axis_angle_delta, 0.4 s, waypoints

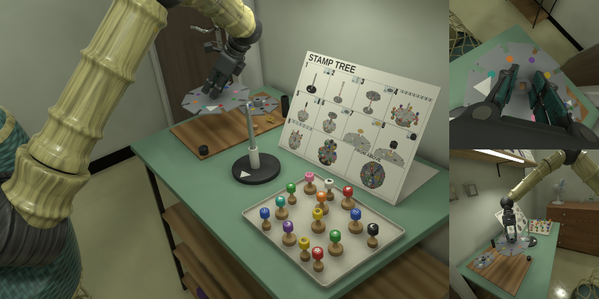R 756 37 191, -24 54 -81, 92 40 0, 31. Base. Camera -14 -983 779, 51 67 -54, 73 -67 -15

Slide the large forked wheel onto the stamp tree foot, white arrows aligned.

position: -2.9 -11.5 8.8; rotation: 0.00 0.00 -1.00 22.3; gripper: 2.1
base: 0.0 0.0 0.0
